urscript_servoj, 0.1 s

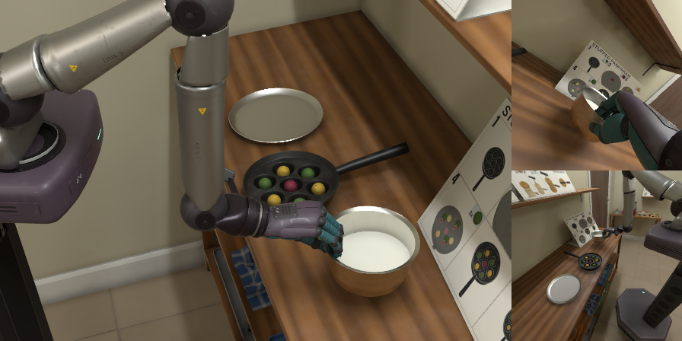R joints 1 65 -6 119 -17 -71 4, 543 23 109, 46 10 -88, 86 18 47, 0, tips 17 42 123, 21 55 125, 4 53 124, -12 56 121, -27 66 109. Torso joints 821. Camera 619 -1037 1120, -14 77 -62, 99 12 -7
servoj([0.0107, 1.1299, -0.0998, 2.0821, -0.2936, -1.2309, 0.0770])
rq_move(255)
set_thumb([0.017, 0.042, 0.123])
set_index([0.021, 0.055, 0.125])
set_middle([0.004, 0.053, 0.124])
set_ring([-0.012, 0.056, 0.121])
set_little([-0.027, 0.066, 0.109])
set_torso([0.821])

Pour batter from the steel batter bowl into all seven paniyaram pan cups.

servoj([0.0034, 1.1276, -0.1038, 2.0910, -0.2986, -1.2505, 0.0617])
set_thumb([0.018, 0.073, 0.106])
set_index([0.019, 0.035, 0.116])
set_middle([0.005, 0.046, 0.120])
set_ring([-0.012, 0.053, 0.120])
set_little([-0.026, 0.064, 0.109])
